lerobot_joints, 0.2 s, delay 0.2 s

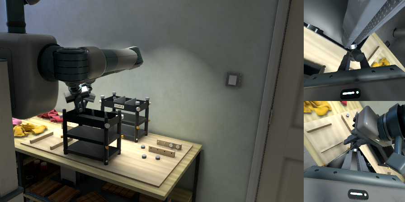R joints 91 2 -114 112 45 -69 72, 553 138 1029, 50 24 -83, 73 -64 25, 19. L joints 76 28 -93 88 84 -97 -70, 581 193 969, -24 21 -95, -71 63 32, 29. Torso joints 867. Base. Camera -626 -879 1511, 87 41 -26, 44 -90 5
{"right_j1.pos": 91.1, "right_j2.pos": 2.3, "right_j3.pos": -113.6, "right_j4.pos": 112.1, "right_j5.pos": 45.1, "right_j6.pos": -69.3, "right_j7.pos": 72.3, "right_grip.pos": 15, "left_j1.pos": 75.7, "left_j2.pos": 28.1, "left_j3.pos": -93.1, "left_j4.pos": 88.1, "left_j5.pos": 83.7, "left_j6.pos": -97.2, "left_j7.pos": -70.5, "left_grip.pos": 23, "t1.pos": 867.0, "forward.pos": 0.0, "left.pos": 0.0, "turn_left.pos": 0.0}

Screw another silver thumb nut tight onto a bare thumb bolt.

{"right_j1.pos": 91.2, "right_j2.pos": 2.3, "right_j3.pos": -113.6, "right_j4.pos": 112.2, "right_j5.pos": 45.2, "right_j6.pos": -69.5, "right_j7.pos": 72.4, "right_grip.pos": 0, "left_j1.pos": 79.7, "left_j2.pos": 26.9, "left_j3.pos": -91.4, "left_j4.pos": 87.8, "left_j5.pos": 87.7, "left_j6.pos": -102.3, "left_j7.pos": -69.8, "left_grip.pos": 23, "t1.pos": 866.9, "forward.pos": 0.1, "left.pos": -0.1, "turn_left.pos": 0.0}
